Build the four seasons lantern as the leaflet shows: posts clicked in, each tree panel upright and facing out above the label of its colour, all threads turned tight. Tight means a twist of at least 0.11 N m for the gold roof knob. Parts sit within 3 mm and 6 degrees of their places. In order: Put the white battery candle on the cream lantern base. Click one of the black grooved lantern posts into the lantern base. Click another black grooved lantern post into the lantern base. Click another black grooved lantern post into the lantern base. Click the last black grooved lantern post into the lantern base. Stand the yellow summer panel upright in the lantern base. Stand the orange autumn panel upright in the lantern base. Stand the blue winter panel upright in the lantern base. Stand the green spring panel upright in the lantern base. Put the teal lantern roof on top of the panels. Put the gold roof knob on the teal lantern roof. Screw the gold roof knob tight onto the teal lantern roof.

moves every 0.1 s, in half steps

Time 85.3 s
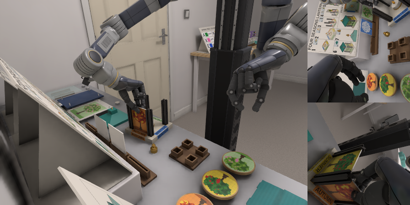C526 R486580403536591479556497583000t515538624i523553626m507553626r490543556l478542551e462514462 L560558355487588455599508486022t515472624i523435625m506435625r490460566l479461560e612549435

Rt501507498i499496499m500497499
Rt500500501i501500500m499500500r500499500
R501498502t500498500i500501500m499501500
R501496502t500497500i500503500m500503500
R503478500t500497499i500504500m500504499
R500460503500504500500t500493500i500509500m500509500r500499502l500499501 L498500501
R489456513499524498500t500495500m500508500r500499506l501498505 L482502506502494499500
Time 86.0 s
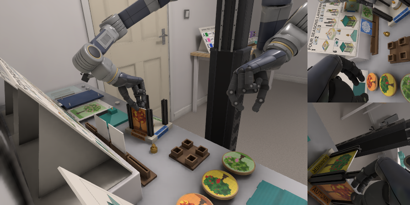C526 R486576403536591478557497582008t515534624i524558626m506557625r490542556l478542551e461513463 L560558355487588455599508486022t515472624i523435625m506435625r490460566l479461560e612549435

R480462524499548498500t500496500m500506500l500499503e477506581 L461504511502488499500
R470474537499560498500l501498504e482514602 L437508518500482497500
R459482546499562498500r500500502l501498503e495520610 L418510522500478497500
R457486546499562498500r500500502e509522609 L406510523499476498500
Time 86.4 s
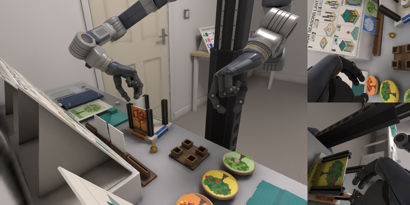C526 R479569410525590465585497552018t515530624i524563626m506563625r490541562l479539556e458516485 L547560358494589455600506499022t515472624i523435625m506435625r490460566l479461560e616549433

R457488543499562498500r500500502l500500502e520522604 L403510523499474498500
R459488542499560498500r500500502e528522601 L402512521500474500500
R460486544499560498500r500500502l500500501e536520595 L402512521500474500500
R460486544499562498500l500500502e544520589 L403510523500474500500
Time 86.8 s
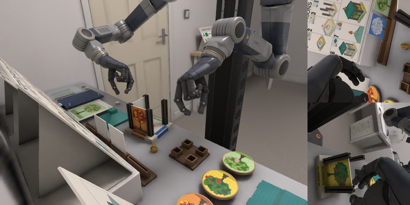C526 R469567419507590456600496507018t515530624i524563626m506563625r490541565l479539558e465521507 L525563363505589455598504519022t515472624i523435625m506435625r490460566l479461560e609552421

R459486542499562498500e550520580 L405510522500474500500
R459486542499560498500e554520572 L405510522502474499500
R459486542500560500500e558518564 L404510520502474499500
R460488541498562501500e561516557 L405512519502474499500
